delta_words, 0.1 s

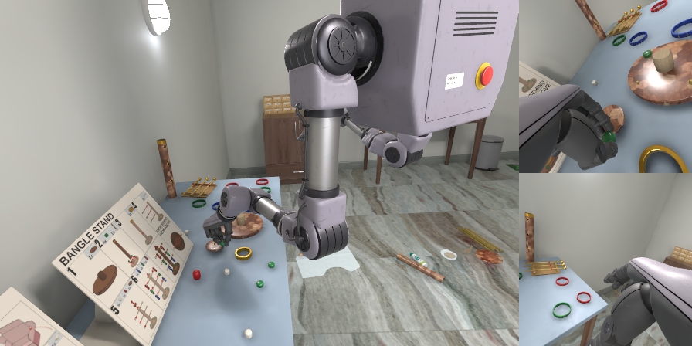R 195 368 1269, -48 88 1, -46 -26 85, 96, tips 15 -12 123, 26 105 124, 5 106 125, -16 106 122, -40 102 103. L -167 563 832, 0 100 0, 75 0 -66, 14, tips 15 -31 124, 22 -60 126, 5 -60 125, -12 -42 56, -28 -40 51. Base. Camera 1380, -3 36 93, 100 7 0

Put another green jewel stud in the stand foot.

R right 0 tipaway 0t500500500i500500500r500500500 L up 6 away 53 cw 8 close 14t502480493i499512496m500511495r500500500l500500500
